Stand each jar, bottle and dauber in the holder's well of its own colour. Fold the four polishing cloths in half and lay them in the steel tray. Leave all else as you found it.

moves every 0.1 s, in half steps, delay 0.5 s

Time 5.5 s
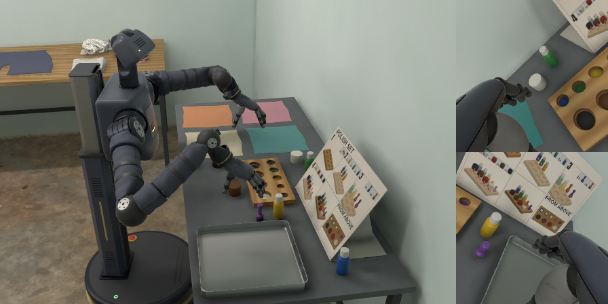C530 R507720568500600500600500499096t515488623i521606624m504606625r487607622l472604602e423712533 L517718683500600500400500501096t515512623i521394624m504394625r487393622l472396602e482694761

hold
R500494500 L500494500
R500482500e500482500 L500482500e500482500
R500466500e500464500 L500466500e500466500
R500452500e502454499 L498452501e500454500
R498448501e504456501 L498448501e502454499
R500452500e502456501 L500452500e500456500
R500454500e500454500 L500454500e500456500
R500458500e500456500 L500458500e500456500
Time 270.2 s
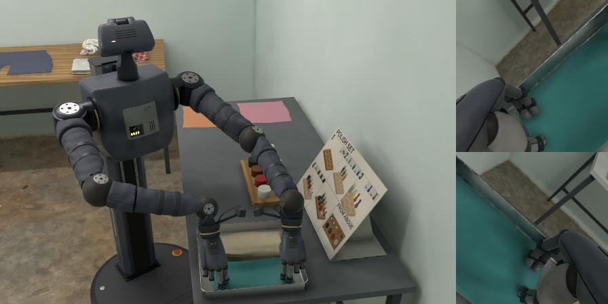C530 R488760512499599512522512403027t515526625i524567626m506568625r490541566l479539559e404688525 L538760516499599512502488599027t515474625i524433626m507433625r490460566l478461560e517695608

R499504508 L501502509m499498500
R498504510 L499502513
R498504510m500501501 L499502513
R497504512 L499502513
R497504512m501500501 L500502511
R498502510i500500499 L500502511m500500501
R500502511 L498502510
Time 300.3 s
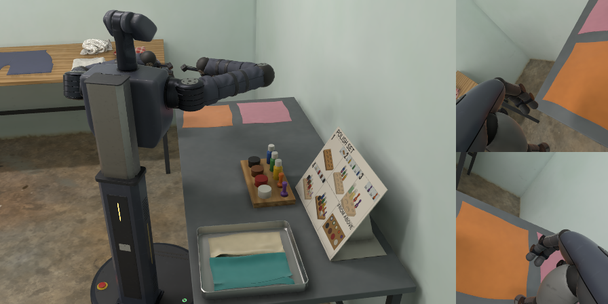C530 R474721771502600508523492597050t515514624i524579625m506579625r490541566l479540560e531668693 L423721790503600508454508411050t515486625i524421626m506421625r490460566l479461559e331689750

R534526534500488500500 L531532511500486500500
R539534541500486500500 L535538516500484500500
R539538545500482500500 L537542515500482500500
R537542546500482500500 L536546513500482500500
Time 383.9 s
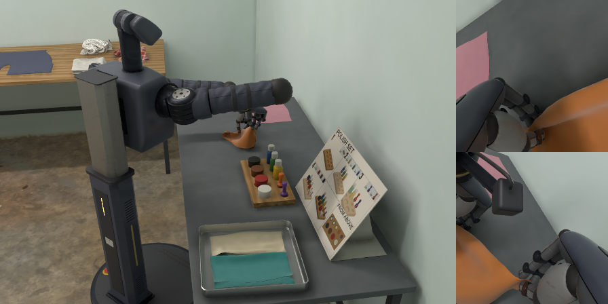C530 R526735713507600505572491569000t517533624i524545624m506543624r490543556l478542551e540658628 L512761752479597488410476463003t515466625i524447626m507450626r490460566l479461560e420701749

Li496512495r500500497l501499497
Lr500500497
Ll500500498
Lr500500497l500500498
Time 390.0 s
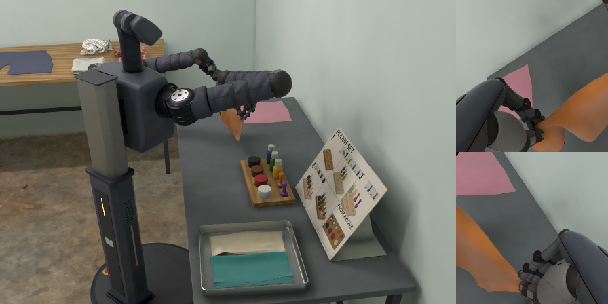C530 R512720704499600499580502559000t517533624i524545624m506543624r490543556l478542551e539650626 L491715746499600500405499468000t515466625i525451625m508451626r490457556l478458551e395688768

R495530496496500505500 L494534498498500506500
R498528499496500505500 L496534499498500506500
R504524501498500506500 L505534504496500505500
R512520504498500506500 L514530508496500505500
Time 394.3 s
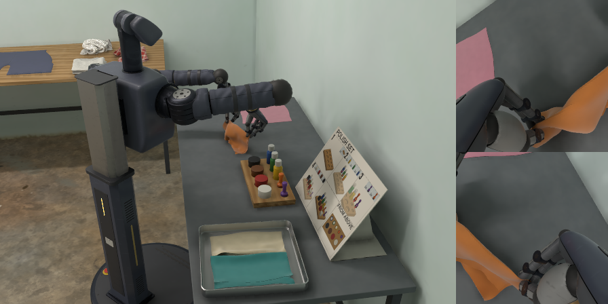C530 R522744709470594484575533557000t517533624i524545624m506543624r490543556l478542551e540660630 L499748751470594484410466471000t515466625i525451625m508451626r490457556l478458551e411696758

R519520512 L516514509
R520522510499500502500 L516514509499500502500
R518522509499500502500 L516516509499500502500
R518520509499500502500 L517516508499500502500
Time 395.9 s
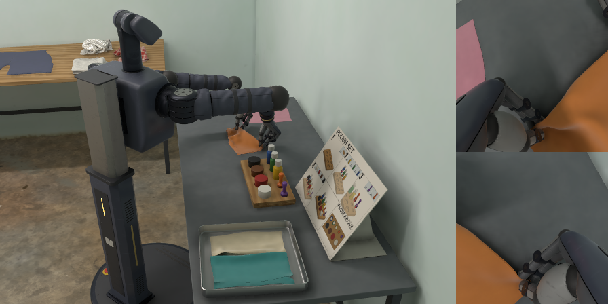C530 R535760716464591482573540555000t517533624i524545624m506543624r490543556l478542551e539669639 L510759757464591481413460473000t515466625i525451625m508451626r490457556l478458551e429693745

L502496501502500497500
L506494502506500492500
L509492504508500486500
L511492506508500483500e478498526
L517494508509500482500
L520498507509500482500
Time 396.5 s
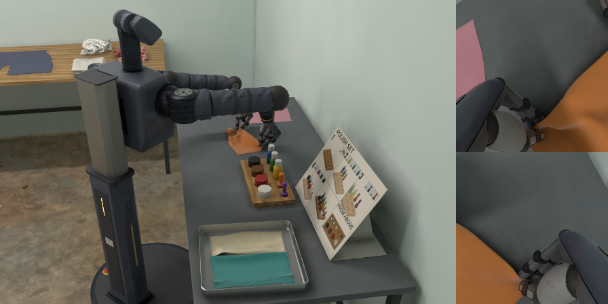C530 R535760716464591482573540555000t517533624i524545624m506543624r490543556l478542551e539669638 L510759757464591481412460473000t514466625i525451625m508451626r490457556l478458551e428693745

L520502507508500483500
L518504509507500488500
L518506506506500489500
L516508505503500492500
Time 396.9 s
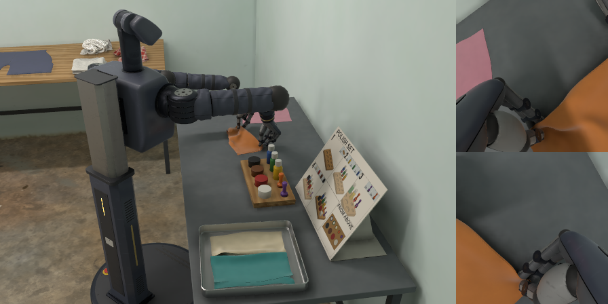C530 R535760716464591482573540555000t517533624i524545624m506543624r490543556l478542551e539669638 L513758758474596487409471471000t514466625i525451625m508451626r490457556l478458551e424693750

L509506504
L508504503501500498500
L503502502501500498500
hold
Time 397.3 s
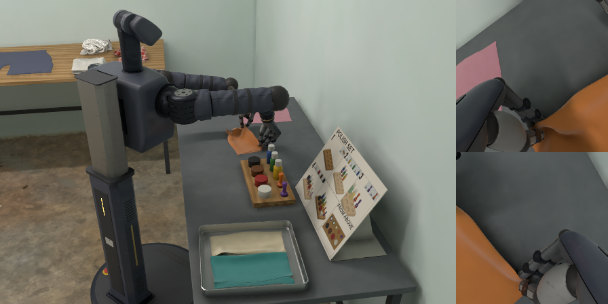C530 R535760716464591482573540555000t517533624i524545624m506543624r490543556l478542551e539669638 L517759760484598492406483469000t514466625i525451625m508451626r490457556l478458551e423694750

hold
hold
Lt502478492i497508496m497509494
Lt501491496i499496500m498497497r500502504l501501503
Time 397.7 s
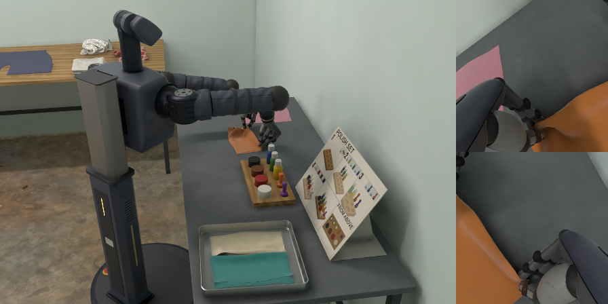C530 R535760716464591482573540555000t517533624i524545624m506543624r490543556l478542551e539669638 L520760761487599494406486469000t514466625i525451625m508451626r490457556l478458551e425695748

Lt501507499i500484501m499482500r500504506l501503505
Lt501513499i499480500m499481499r500502505l500502504
Lt501517500i499481499m499481500r500500503
Lt500509500i499490499m499491499r500500502l500500502
Li500497500m500497500r500500502
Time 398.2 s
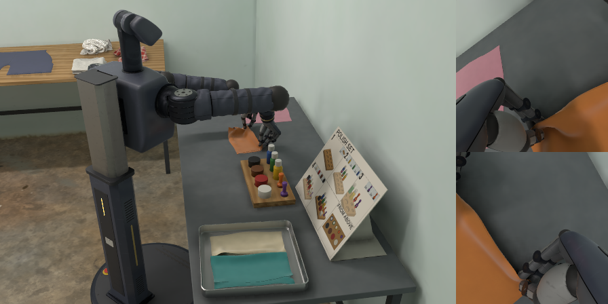C530 R535760716464591482573540555000t517533624i524545624m506543624r490543556l478542551e539669638 L520760761487599494406486469000t514465625i525450625m508450626r490457556l478458551e424695748

Lr500500502l501500502
Lt500499500r500500502l501500502
Lr500500502
hold
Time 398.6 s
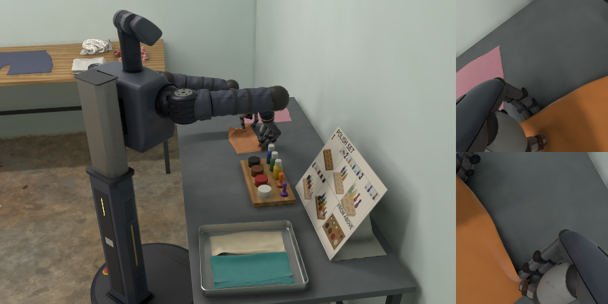C530 R535760716464591482573540555000t517533624i524545624m506543624r490543556l478542551e539669638 L520760761487599494406486469034t515478624i524429625m506429625r490460562l478461556e424695748

Ll500500501
hold
L500496500
L500490500501500498500
L499482502502500497500
L498474503502500494500
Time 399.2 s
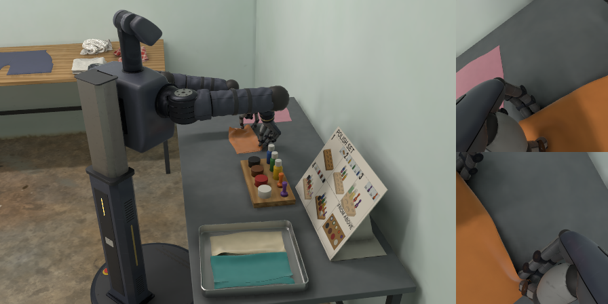C530 R535760716464591482573540555000t517533624i524545624m506543624r490543556l478542551e539669638 L520760761487599494406486469036t515478624i524428625m506428625r490460566l479461560e424695748

L495466504503502492500
L490464500504506491500
L481468498504508491500
L472474497503508492500
L465482496503508492500e450494535
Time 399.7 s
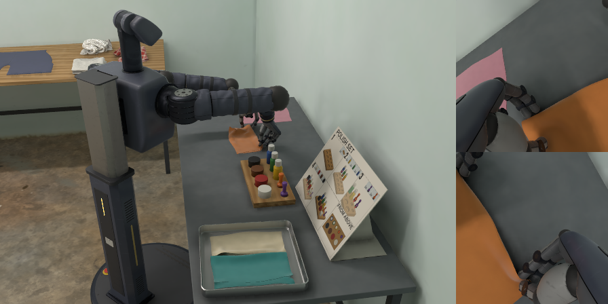C530 R535760716464591482573540555000t517533624i524545624m506543624r490543556l478542551e539669638 L520756761490599495406489469036t515478624i524428625m506428625r490460566l479461560e422694751

L459492494502510491500
L461500495500510493500
L468506496501508496500
L475510496501506496500
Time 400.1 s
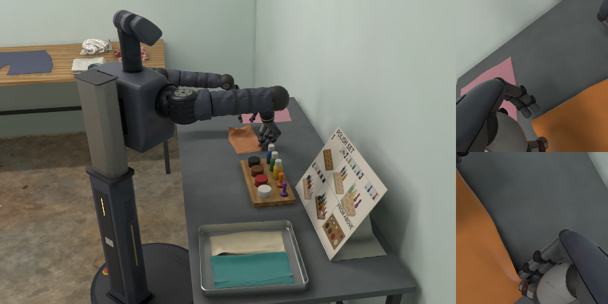C530 R535760716464591482573540555000t517533624i524545624m506543624r490543556l478542551e539669638 L516750761496600499404496473036t515478624i524428625m506428625r490460566l479461560e415693757

L482510497
L491506498500502500500
hold
hold
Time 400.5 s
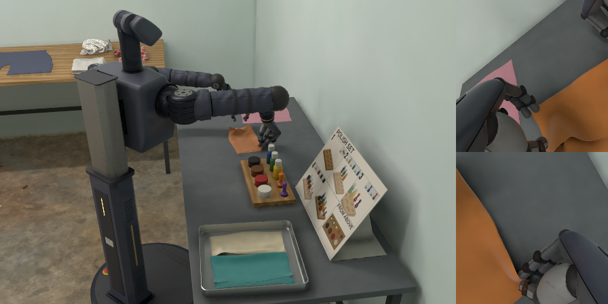C530 R535760716464591482573540555000t517533624i524545624m506543624r490543556l478542551e539669638 L509749760501600501402501480036t515478624i524428625m506428625r490460566l479461560e405693763

hold
L498502499500498500500t500509500i500491500m500491500
L497508500500496500500
L497514500500492500500
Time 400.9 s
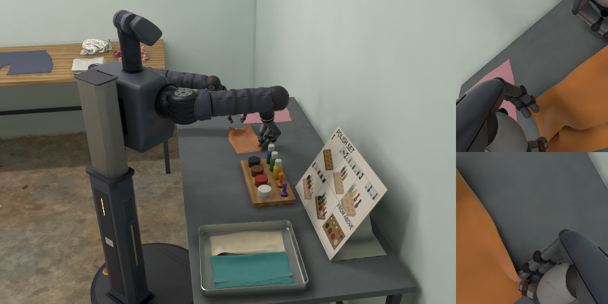C530 R535760716464591482573540555000t517533624i524545624m506543624r490543556l478542551e539669638 L506750760502600501402503482036t515478624i524428625m506428625r490460566l479461560e402694764

L499516502500492500500
L500518500500494500500
L500522500500496500500
L498524499
L498522499
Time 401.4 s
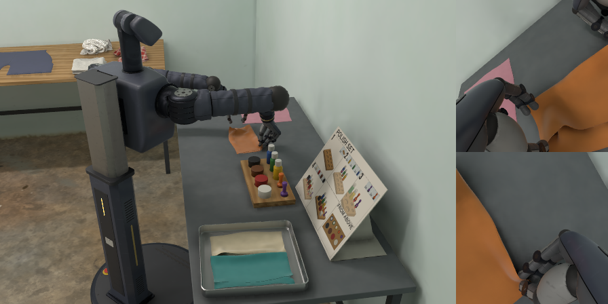C530 R535760716464591482573540555000t517533624i524545624m506543624r490543556l478542551e539669638 L506752760502600501402503480051t515486624i524420626m506420625r490460566l479461560e402695763

L500518500
L500516500
L500512500
L501508498
